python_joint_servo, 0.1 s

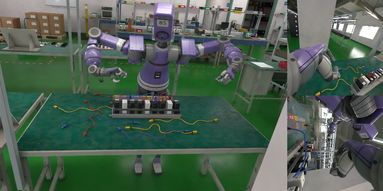R joints 75 119 -92 127 22 66 -16, 300 -281 218, 81 51 -30, -33 81 49, 11, tips 18 28 106, 18 65 108, 7 43 74, -10 40 66. L joints 68 111 -53 117 -7 36 148, 408 305 264, 4 -77 -64, -98 10 -18, 8, tips 18 -30 107, 18 -64 108, 6 -43 74, -10 -40 66. Torso joints 413. Base. Camera 1601 -325 692, -91 13 -40, 11 99 7
right.servo_j([1.317, 2.071, -1.606, 2.210, 0.376, 1.155, -0.280])
right.gripper.move(0.011)
right.move_thumb(0.018, 0.028, 0.106)
right.move_index(0.018, 0.065, 0.108)
right.move_middle(0.007, 0.043, 0.074)
right.move_ring(-0.010, 0.040, 0.066)
left.servo_j([1.182, 1.944, -0.928, 2.034, -0.121, 0.634, 2.585])
left.gripper.move(0.008)
left.move_thumb(0.018, -0.030, 0.107)
left.move_index(0.018, -0.064, 0.108)
left.move_middle(0.006, -0.043, 0.074)
left.move_ring(-0.010, -0.040, 0.066)
torso.move(0.413)
base.move(0.000, 0.000, 0.000)

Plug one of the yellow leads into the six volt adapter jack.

right.servo_j([1.315, 2.075, -1.605, 2.217, 0.378, 1.153, -0.277])
right.move_thumb(0.018, 0.029, 0.107)
right.move_ring(-0.010, 0.040, 0.065)
left.servo_j([1.189, 1.947, -0.938, 2.031, -0.114, 0.640, 2.577])
left.move_thumb(0.018, -0.029, 0.106)
left.move_middle(0.006, -0.044, 0.075)
base.move(-0.003, 0.003, 0.000)
